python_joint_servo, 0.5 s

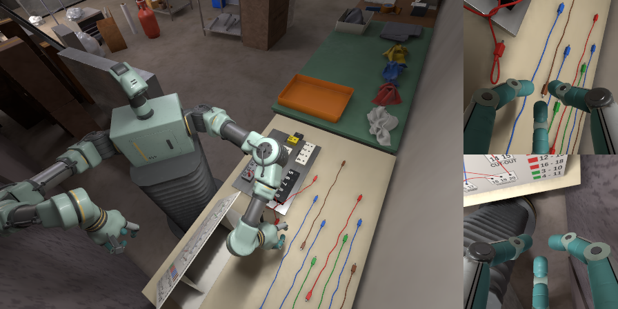R joints 114 31 -87 105 -109 124 -57, 435 -123 300, 0 0 -100, -1 -100 0, 23, tips 0 -20 147, 17 10 146, -17 9 146. L joints 106 31 -128 87 -139 126 108, 521 381 119, -14 68 -72, -14 71 69, 20, tips 0 18 147, 16 -9 147, -16 -9 146. Torso joints 339. Base. Camera 717 217 947, -59 8 -80, 27 96 -10
right.servo_j([1.993, 0.547, -1.513, 1.828, -1.900, 2.162, -0.989])
right.gripper.move(0.023)
right.move_thumb(0.000, -0.020, 0.147)
right.move_index(0.017, 0.010, 0.146)
right.move_middle(-0.017, 0.009, 0.146)
left.servo_j([1.844, 0.542, -2.227, 1.518, -2.428, 2.196, 1.886])
left.gripper.move(0.020)
left.move_thumb(0.000, 0.018, 0.147)
left.move_index(0.016, -0.009, 0.147)
left.move_middle(-0.016, -0.009, 0.146)
torso.move(0.339)
base.move(0.000, 0.000, 0.000)

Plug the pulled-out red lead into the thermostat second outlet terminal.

right.move_index(0.017, 0.010, 0.147)
right.move_middle(-0.017, 0.010, 0.147)
left.servo_j([1.680, 0.472, -2.222, 1.271, -2.342, 2.339, 2.036])
left.move_middle(-0.016, -0.010, 0.147)
